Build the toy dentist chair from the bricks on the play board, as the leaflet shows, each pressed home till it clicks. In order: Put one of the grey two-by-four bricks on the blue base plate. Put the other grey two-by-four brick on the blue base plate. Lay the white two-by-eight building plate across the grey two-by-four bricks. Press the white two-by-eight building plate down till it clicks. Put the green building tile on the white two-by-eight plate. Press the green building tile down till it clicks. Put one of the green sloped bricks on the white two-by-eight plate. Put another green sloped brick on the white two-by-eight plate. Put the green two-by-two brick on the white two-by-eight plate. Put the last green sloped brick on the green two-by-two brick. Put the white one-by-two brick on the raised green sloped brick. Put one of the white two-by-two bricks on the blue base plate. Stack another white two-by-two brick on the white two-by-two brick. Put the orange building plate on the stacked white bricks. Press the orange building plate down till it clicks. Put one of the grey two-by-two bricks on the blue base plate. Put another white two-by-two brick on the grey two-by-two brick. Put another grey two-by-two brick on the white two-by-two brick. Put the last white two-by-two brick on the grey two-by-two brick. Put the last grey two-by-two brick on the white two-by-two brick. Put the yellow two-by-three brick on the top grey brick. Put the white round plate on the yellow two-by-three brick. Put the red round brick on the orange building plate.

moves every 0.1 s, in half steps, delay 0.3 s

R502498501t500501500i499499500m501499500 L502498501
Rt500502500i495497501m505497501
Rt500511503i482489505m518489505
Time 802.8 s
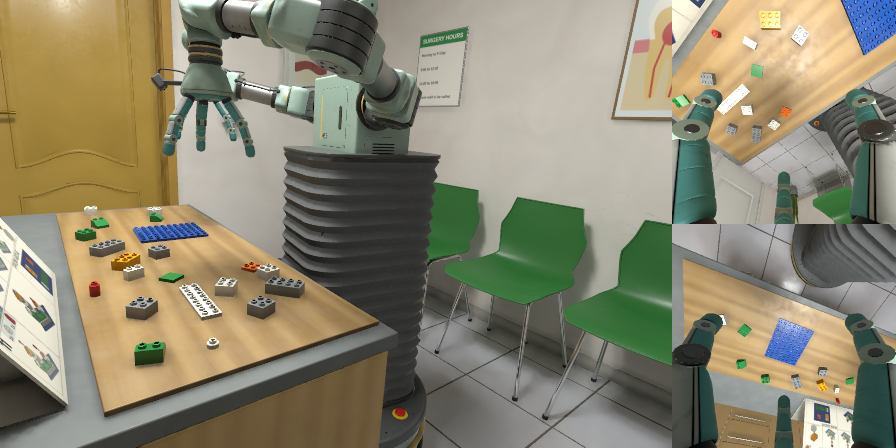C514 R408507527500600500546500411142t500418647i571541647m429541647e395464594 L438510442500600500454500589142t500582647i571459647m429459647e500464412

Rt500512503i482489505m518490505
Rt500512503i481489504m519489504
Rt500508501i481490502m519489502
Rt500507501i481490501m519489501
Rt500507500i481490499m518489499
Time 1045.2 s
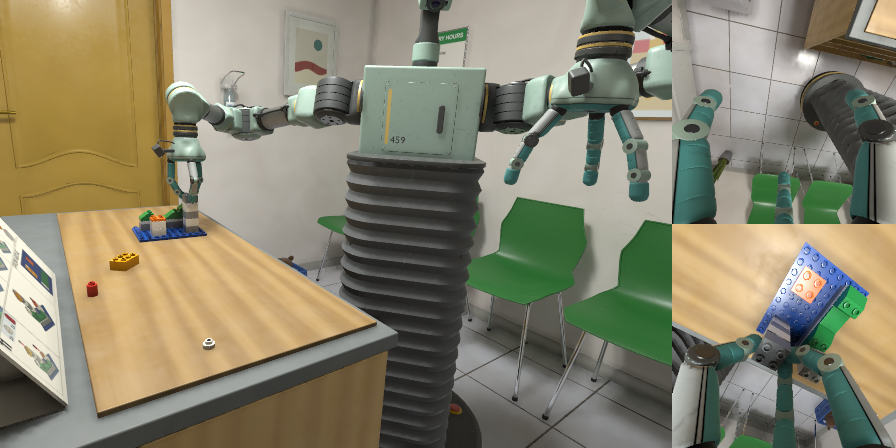C514 R404545503502600495440505580018t500464646i505505645m494505645e427498571 L581510382500600500402500522142t500582647i571459647m429459647e644463411

R498522506t500531488i473482474m528482474
R499518504
R500508503
R502498501
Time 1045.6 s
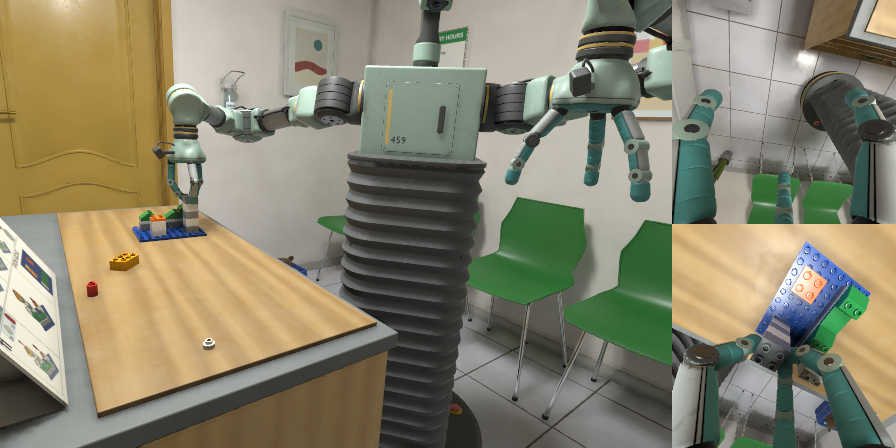C514 R404546504502600494440506580018t500463646i505505644m495504644e428500571 L581510382500600500402500522142t500582647i571459647m429459647e644463411

R502496501
hold
hold
hold
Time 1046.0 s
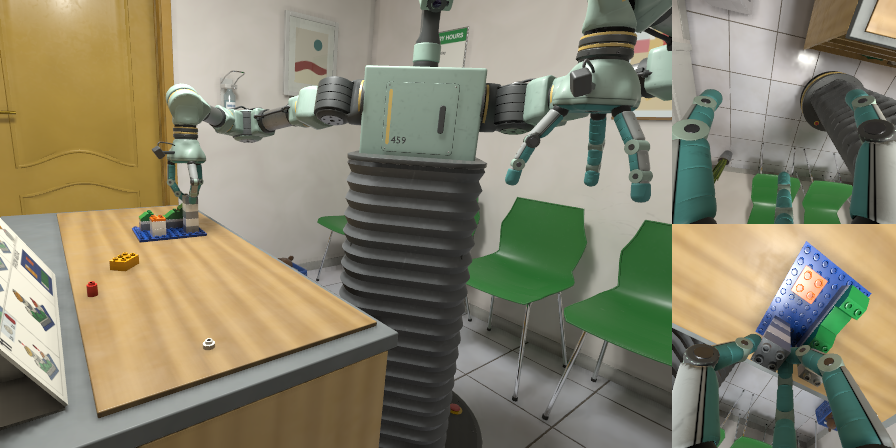C514 R404546503502600495441506580018t500463646i504505644m495505644e428500571 L581510382500600500402500522142t500582647i571459647m429459647e644463411

Rt500511497i490491492m512491491
Rt500485499i510503501m490504501
Rt500480499
Rt500479499i511504502m490505502
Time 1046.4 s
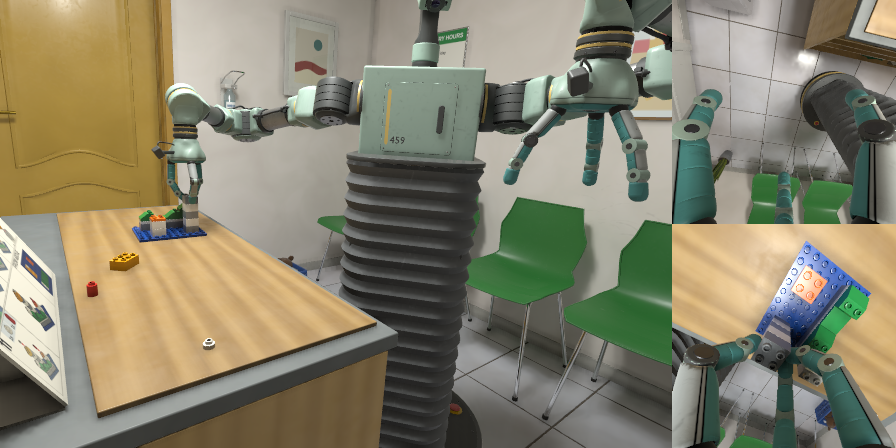C514 R404546503502600495440505580018t500464646i504505644m495505644e427499571 L581510382500600500402500522142t500582647i571459647m429459647e644463411

Rt500494500i512506502m490505502
Rt500506501i507504501
Rt500511502i504502501
hold
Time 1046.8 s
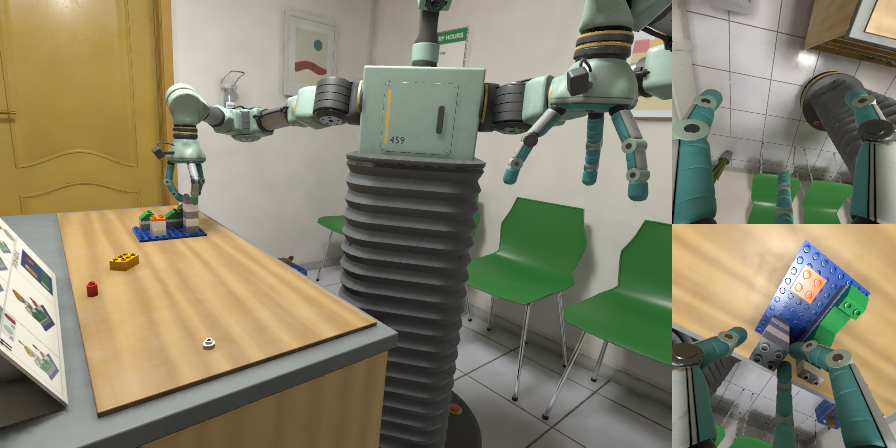C514 R404546504502600495441505580044t500444645i514508645m486509646e427499571 L580510382500600500402500522142t500582647i571459647m429459647e644463411

hold
Rt500502500
hold
hold
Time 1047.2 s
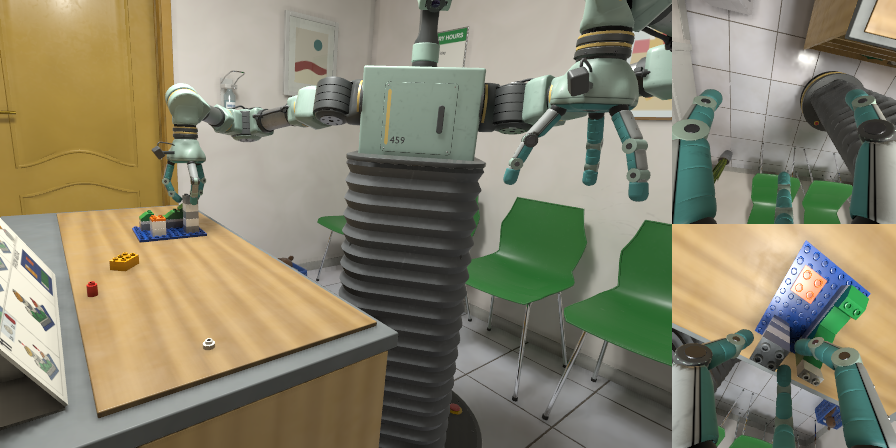C514 R404546504502600495440505580045t500454647i520511647m480511646e427499571 L580510382500600500402500522142t500582647i571459647m429459647e644463411

R502458494
R501424480500504500500e473468476
R501422442501530498500e450470438
R500452405504562498500e435486406
R499484383505586497500e432494388
R500502386504596498500e443500392
